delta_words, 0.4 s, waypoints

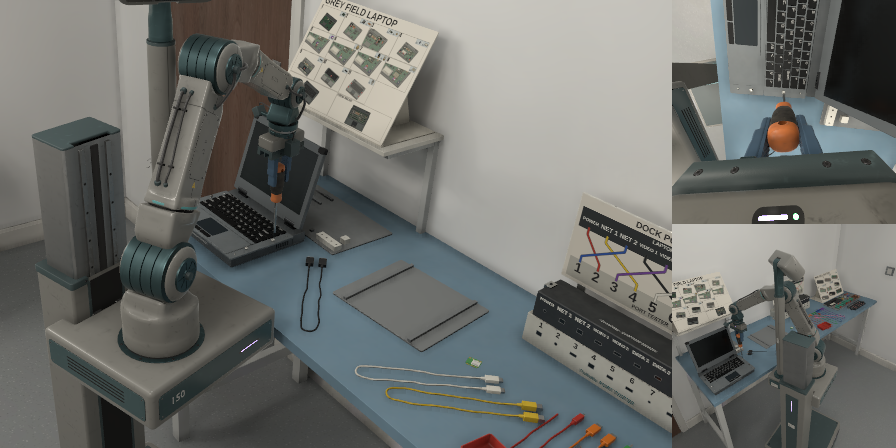R -75 802 1659, -3 100 3, 64 0 77, 31. Base. Camera 1013, 4 48 87, 100 -8 0

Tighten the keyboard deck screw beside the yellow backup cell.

R right 1 away 4 ccw 55 close 10 B500500500
